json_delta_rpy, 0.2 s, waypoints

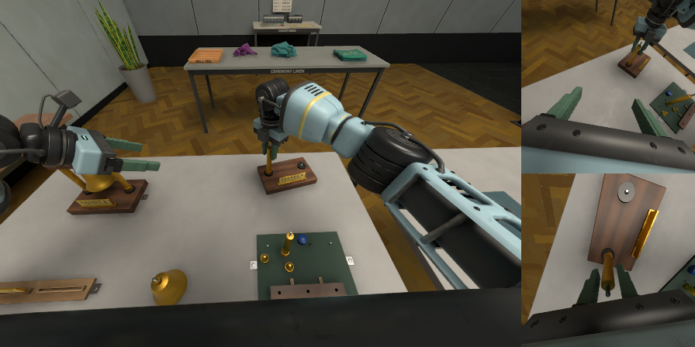R 631 -56 956, 0 0 -100, -74 -68 0, 31. L 488 261 1085, 53 -55 -65, -72 -70 1, 90. Base. Camera 165 -4 1366, 67 -3 -74, -4 -100 0

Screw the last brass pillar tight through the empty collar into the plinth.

{"right": {"position": {"x": -0.9, "y": 0.6, "z": 25.6}, "rotation": {"roll": 0.0, "pitch": 0.0, "yaw": 0.5}}, "left": {"position": {"x": -0.1, "y": 0.0, "z": 0.1}}, "base": {"forward": -0.2, "left": 0.1, "turn_left": 0.0}}
